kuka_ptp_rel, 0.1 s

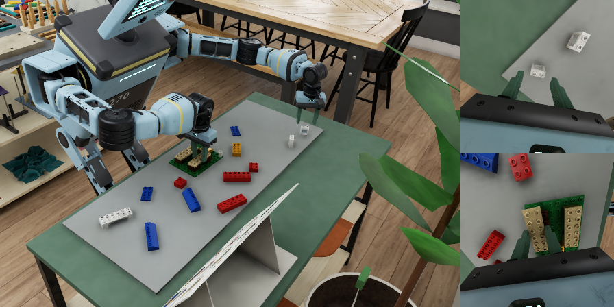R joints 121 13 -98 101 90 -82 -5, 445 2 66, -1 0 -100, -100 -4 1, 31. L joints 111 43 -76 52 79 -93 -47, 639 444 78, -1 1 -100, -82 -57 0, 55. Torso joints 365. Base. Camera 1175 -880 938, -45 66 -60, 81 59 4

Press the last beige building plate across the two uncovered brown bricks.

R: PTP_REL {A1 -0.24, A2 -0.55, A3 0.07, A4 -0.21, A5 -0.03, A6 0.03, A7 1.03}
R: GRIP(0.3)
L: PTP_REL {A1 -0.01, A2 0.00, A3 0.00, A4 -0.04, A5 0.01, A6 0.02, A7 -0.05}
